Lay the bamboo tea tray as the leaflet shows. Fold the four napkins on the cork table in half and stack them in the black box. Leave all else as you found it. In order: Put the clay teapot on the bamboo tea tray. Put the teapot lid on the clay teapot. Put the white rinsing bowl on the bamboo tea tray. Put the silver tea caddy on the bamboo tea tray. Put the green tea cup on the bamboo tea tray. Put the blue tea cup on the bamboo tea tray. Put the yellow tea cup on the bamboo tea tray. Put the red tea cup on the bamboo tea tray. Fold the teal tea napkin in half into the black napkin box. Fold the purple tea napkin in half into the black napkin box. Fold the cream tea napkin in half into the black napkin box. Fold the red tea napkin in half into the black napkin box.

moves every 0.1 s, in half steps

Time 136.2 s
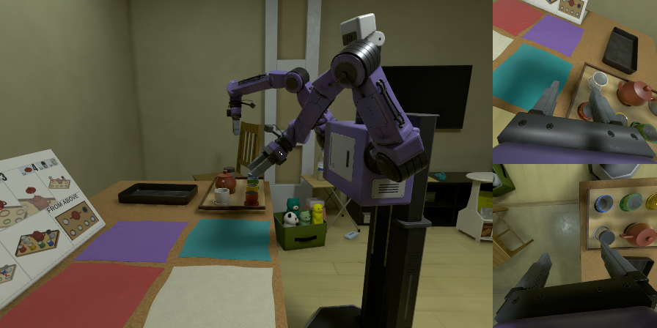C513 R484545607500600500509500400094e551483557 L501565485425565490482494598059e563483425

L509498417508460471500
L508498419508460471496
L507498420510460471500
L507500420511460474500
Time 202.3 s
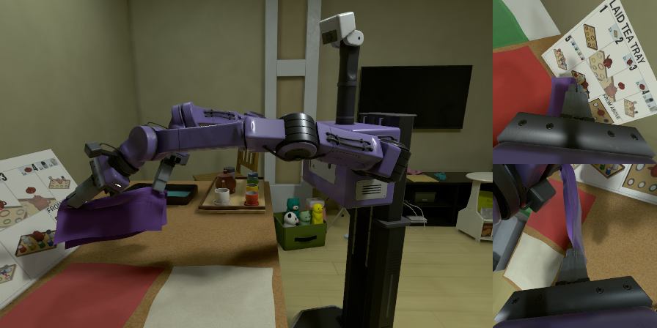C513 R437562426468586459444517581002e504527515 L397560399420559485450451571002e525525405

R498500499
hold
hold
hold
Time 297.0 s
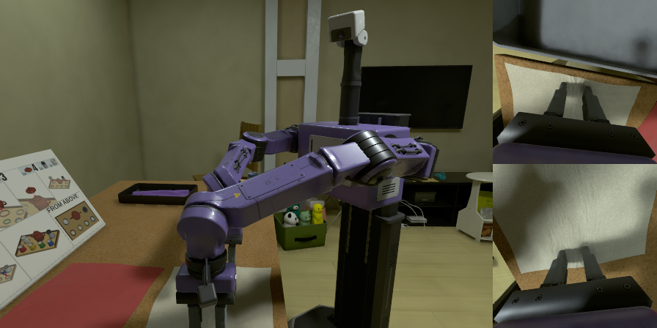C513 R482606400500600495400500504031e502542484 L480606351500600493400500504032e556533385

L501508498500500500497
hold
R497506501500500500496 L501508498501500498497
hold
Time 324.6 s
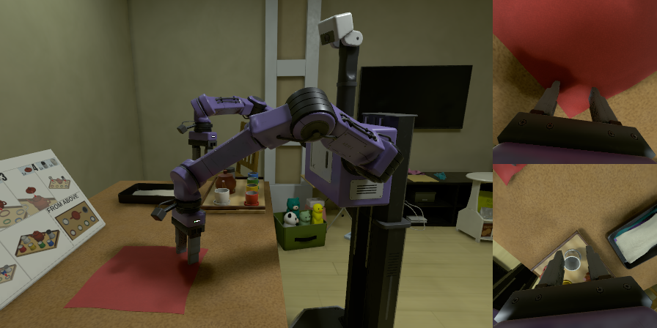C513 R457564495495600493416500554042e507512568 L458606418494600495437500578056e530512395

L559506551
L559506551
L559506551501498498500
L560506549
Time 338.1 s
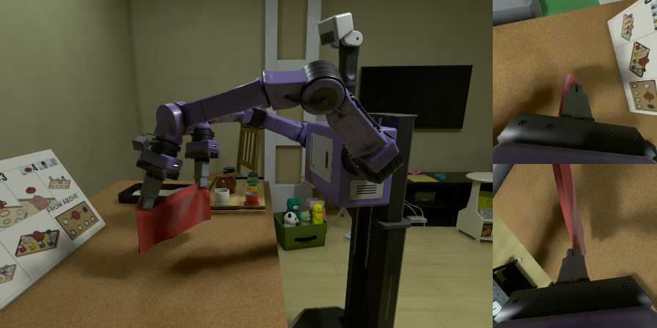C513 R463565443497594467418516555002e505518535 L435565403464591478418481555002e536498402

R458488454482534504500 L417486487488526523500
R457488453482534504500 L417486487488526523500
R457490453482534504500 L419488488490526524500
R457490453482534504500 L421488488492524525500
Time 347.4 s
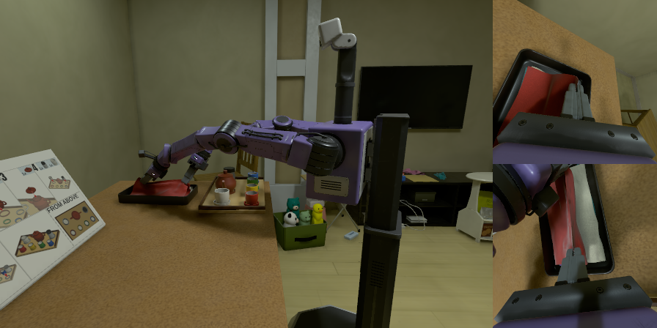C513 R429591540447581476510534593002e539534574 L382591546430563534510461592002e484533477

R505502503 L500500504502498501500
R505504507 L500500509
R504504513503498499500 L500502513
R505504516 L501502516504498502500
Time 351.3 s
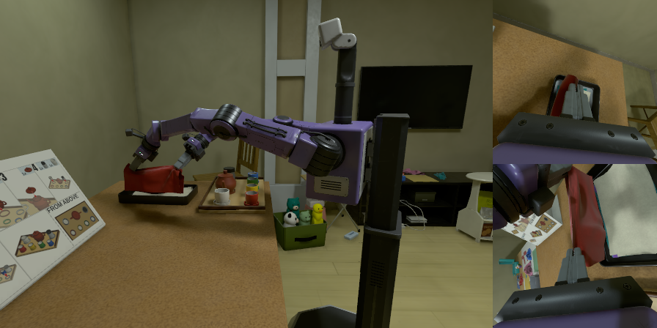C513 R427570519441562448508568573002e539533574 L380571527436572525510476596002e483520465

hold
hold
hold
hold
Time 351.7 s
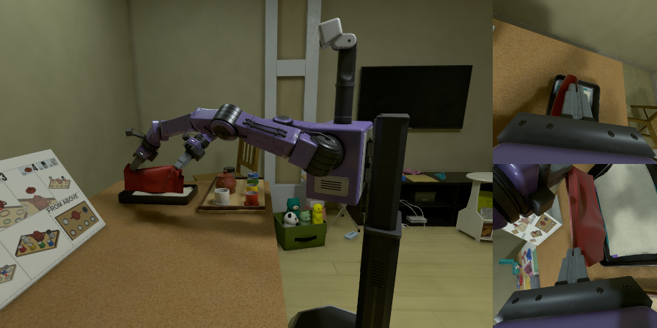C513 R427569519441562448508568573002e539533574 L380571527436572525510476596002e483520465

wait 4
R504504500500498500500 L499502497500498500500
R504508502500494500500 L497506496500496500500
R504512505500492500500 L498510495500492500500
R503516508500490500500 L497514492499490502500
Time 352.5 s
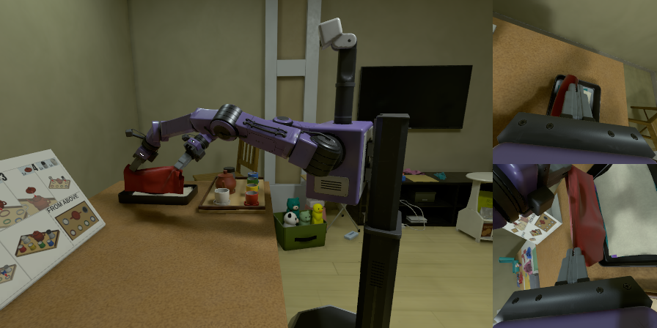C513 R427570520442562447507568573002e539534574 L380572527435572524508476597002e483520465

R504522509500490500500 L497520492499488502500
R504526509500490500500 L498524495
R504530509 L500526500500492500500
R504530513 L501528507
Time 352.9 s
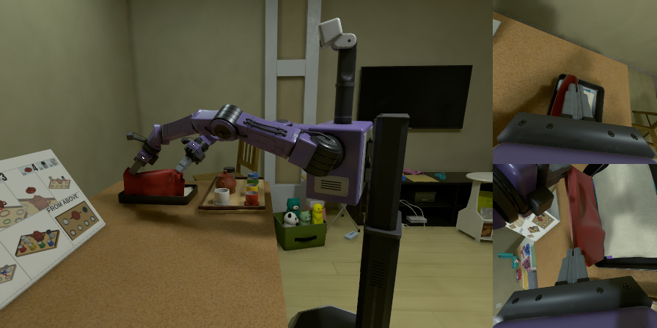C513 R427574521444562445504568573002e539538575 L380575526434572521504476597002e484521467

R504526518 L501524516501496503500
R505520525 L502522523
R506518528 L503518529
R508516529 L502516530500498504500
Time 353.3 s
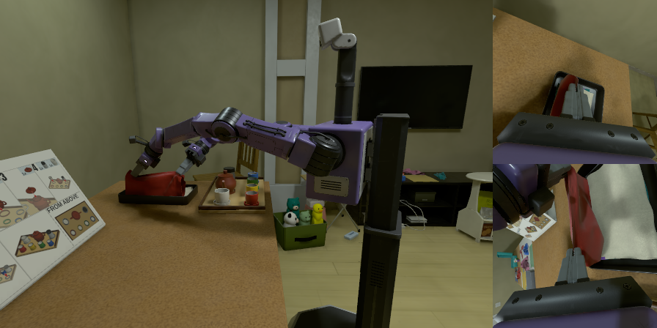C513 R428577525445562444503568573002e539539577 L380578529433572520503476597002e484523469

R508518529 L502516530502498505500
R508520529500498500500 L503518529
R506522528 L502518526502498505500
R505522525 L502520523502498505500
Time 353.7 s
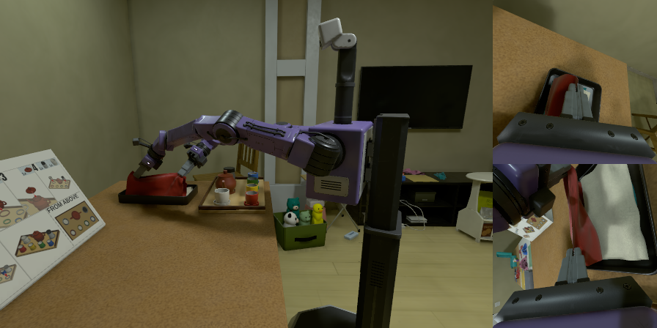C513 R428580529445562444503568573002e540541580 L381581534431570520504475597002e484525473

R505518521 L502518519
R505514516502498501500 L500516513503496504500
hold
R504506505
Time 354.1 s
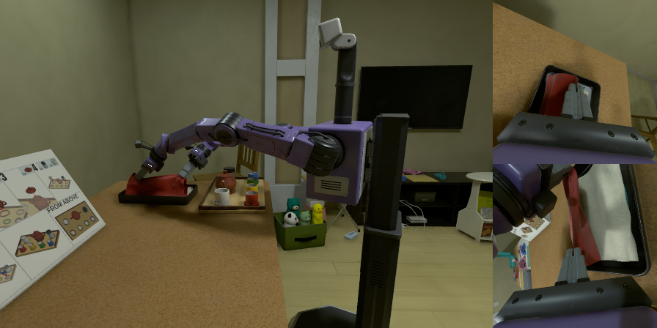C513 R428582532445562444503568573002e540542581 L381583536430569520503474597002e485527476

R504504502500498500500
hold
hold
R504500497
L500500500
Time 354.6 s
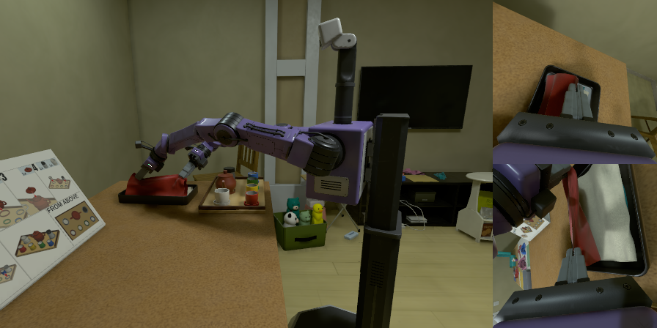C513 R428582532445562444502568573002e540543581 L381583536430569520503474597002e485527476

R504500502500496500500
R505502507 L499502502502496501500
R504504513500494500500 L498502504502494501500
R505504516500492500500 L500502504502490501500
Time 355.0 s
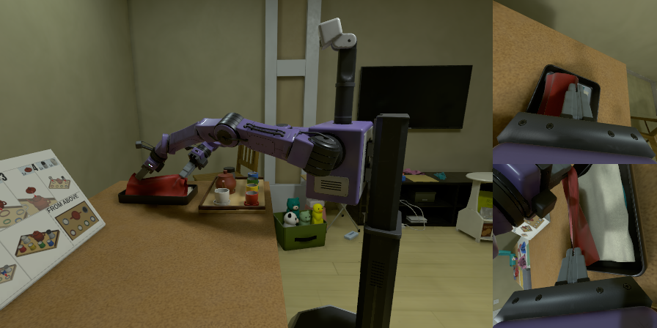C513 R429583533446562443501568573002e541543581 L381583536430568520501473596002e485527476

R505504521502492501500 L502502505502490501500
R506504519501490503500 L502504505502490501500
R506502519 L501504503502492501500
R505502516499494502500 L499504502502492501500
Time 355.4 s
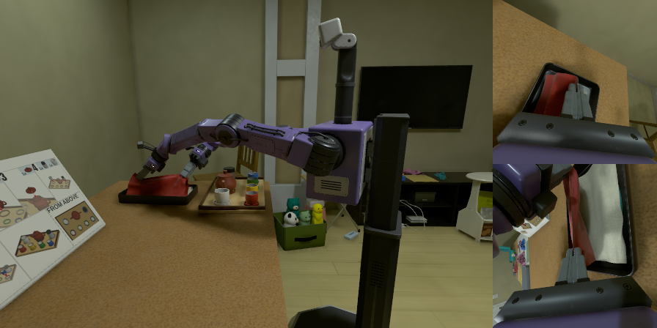C513 R429583536447561441498568573002e541544581 L381584537429568517497473596002e486528478

L499502502
R504502505500496500500
hold
hold
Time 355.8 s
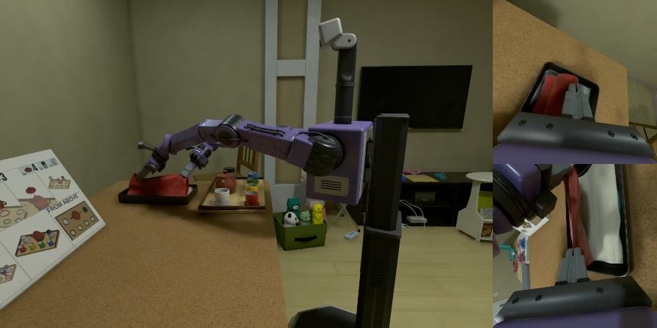C513 R429583537448561440497568573002e541545582 L381584538429568516496472596002e486528479

R503500499
hold
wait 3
R504500502500498500500 L500500500500498500500
R504500506500496500500 L500500500499496502500
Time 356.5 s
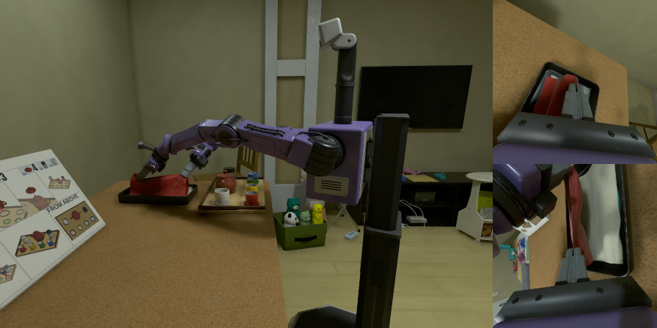C513 R429583537448561440496568573002e541545581 L381584538429568516495472596002e486528479

R505500512500494500500 L501500503501494503500
R504500513500494500500 L500500504503492504500
R505504516500494500500 L500502504503492504500
R504508513 L499504506504494505500
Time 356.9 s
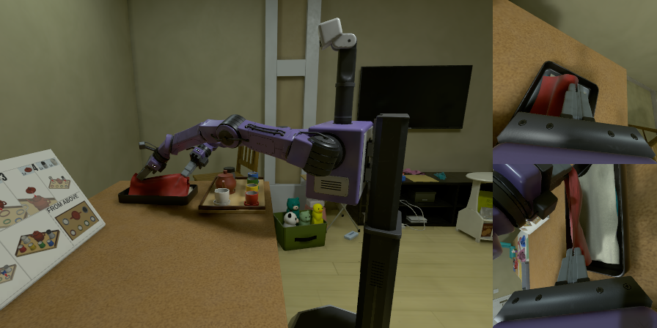C513 R429583539450561439495568573002e540546581 L382584538427567515493471596002e487529480

R503514511501496498500 L500512504
R503518508 L500516504503496504500
R504520505 L499520502503498504500e498510504
R504522505 L499522502503498504500e497512501
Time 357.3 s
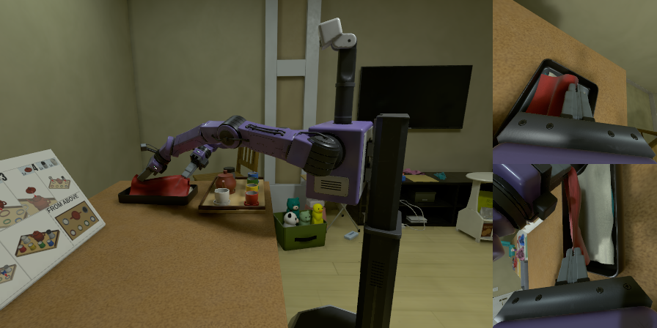C513 R429585541451562438494568573002e540547580 L382586539426566515492470595002e487529482

R504524505 L498522504503498504500
R504524505501498498500 L500524504503498504500
R504522502 L498520504503498504500
R504518500 L499516502
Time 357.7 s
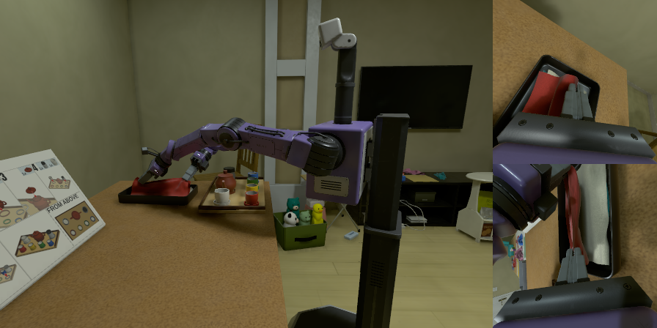C513 R429589541451562438494568573002e540549579 L382589540425564516492468595002e487531482

L498510499
L498506499501500503500
hold
R502502501
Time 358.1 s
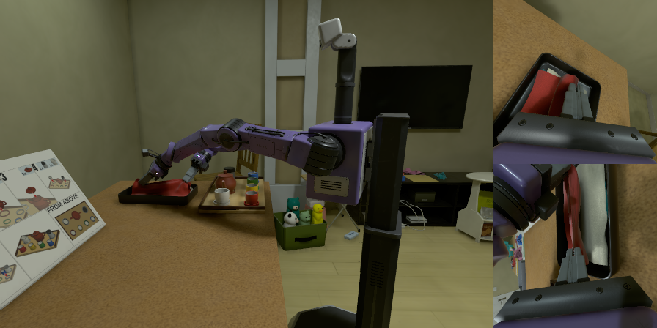C513 R430590541451562438495568573002e540549579 L382591541425564516493467594002e487532482

hold
hold
hold
hold
R503500499500500500500 L498500499502500501500
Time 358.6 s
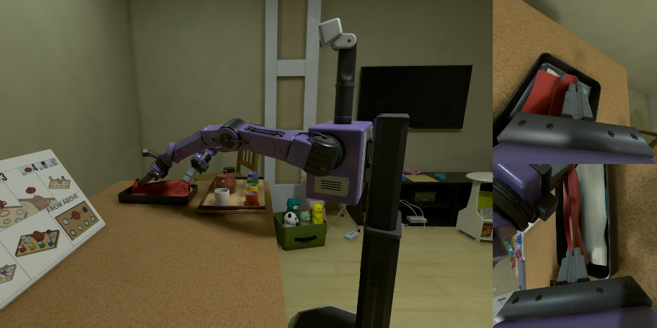C513 R429590542451562438495568573002e540549578 L382591541424563517493467594002e487532482

R503500499500502500500 L499500502
R504500500500504500500 L497500505504502502500
R504500500502506501500 L498500508504504500500
L500500509504506500500
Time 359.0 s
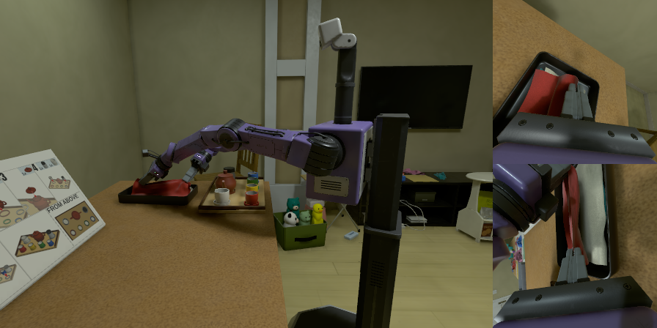C513 R429590542450562440496568573002e540549580 L382591542425563519495466594002e487532482

R504502497503506499500 L498500508504506500500
R503502499503506499500 L498500508506506501500
R503502499503506499500 L497500510506506501500
R503500499502506501500 L499500511506506501500
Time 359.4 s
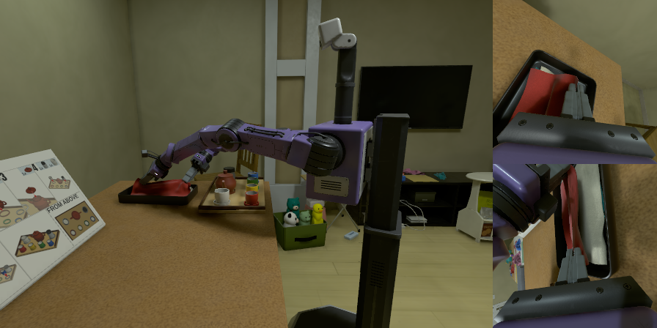C513 R429590542448563442499567574002e541548583 L382591543426562524499463593002e486532481

R504500500500506500500 L499500511504506500500
L498500508504504502500
R504500500500504500500 L499500506504504502500
hold
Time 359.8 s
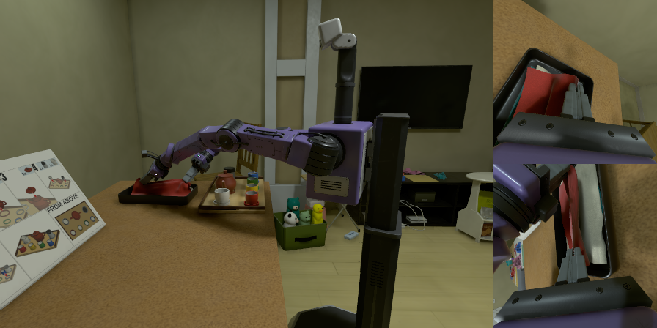C513 R429590542446563444501567574002e542547584 L382591545426562527501461592002e486532481

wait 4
L498500499
hold
hold
R503500499500498500520 L498500499500498500520
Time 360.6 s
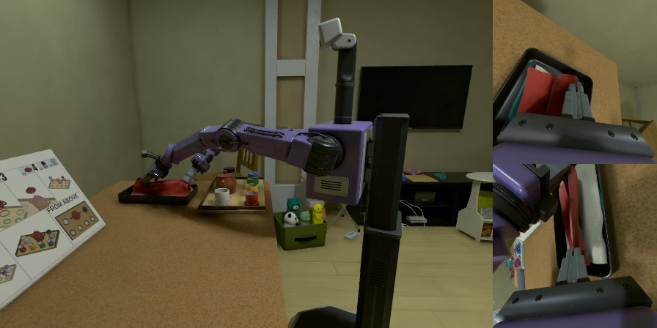C513 R429590542445563444502567574002e542547585 L382590545426561528502461592002e486532480

hold
hold
hold
hold
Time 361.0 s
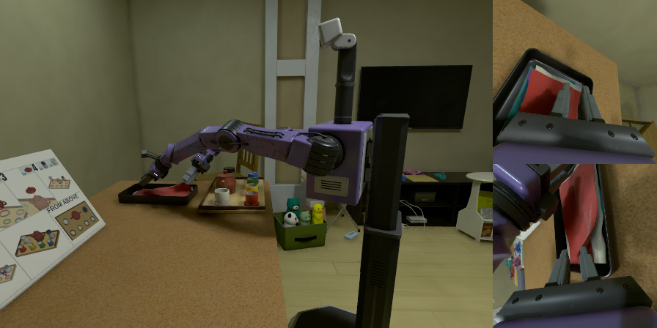C513 R430590542446563444501567574022e542547585 L382591545426561527501461592022e486533481

hold
hold
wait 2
R501500503503502499500 L500500504503502499500
R501500507505502498503 L502498510504504500503
